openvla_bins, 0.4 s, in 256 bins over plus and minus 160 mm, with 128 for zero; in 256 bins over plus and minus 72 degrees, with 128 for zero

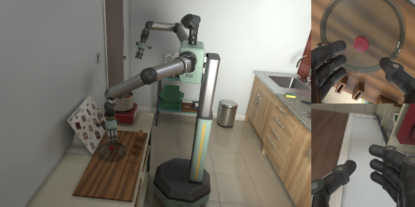R -167 -453 2227, -32 87 37, 12 42 -90, 19, tips 0 -19 145, 23 17 147, 0 18 147, -23 17 146. L -296 233 1548, -4 92 39, -35 -38 86, 48, tips 0 34 145, 23 -32 146, 0 -32 147, -23 -33 146. Base. Camera 1016, 5 -90 -43

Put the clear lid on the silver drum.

128 128 128 128 128 128 39 128 128 128 128 128 128 128 128 128 128 128 128 125 148 134 128 128 128 97 128 128 128 128 128 128 128 128 128 128 128 128 128 128 128
